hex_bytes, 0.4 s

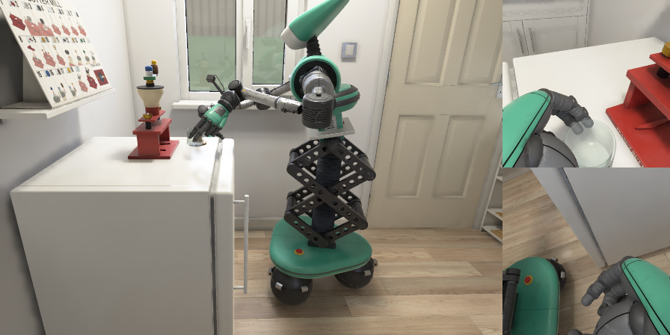R -127 499 1658, 77 63 2, -34 45 -83, 17, tips 15 24 124, 15 70 125, 7 43 74, -10 41 66, -21 39 60. L -190 303 1147, -64 77 5, 8 -1 100, 51, tips 15 -14 125, 23 -80 125, 6 -81 126, -10 -43 56, -22 -42 51. Base. Camera 1219, 1 35 94, 100 -2 0

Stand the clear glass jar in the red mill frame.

800800800800800800D2F80080080080080080080080080080080080080080080097E89793D8A66EF6D99EE800800800800800800800800800800800800800800800800800800
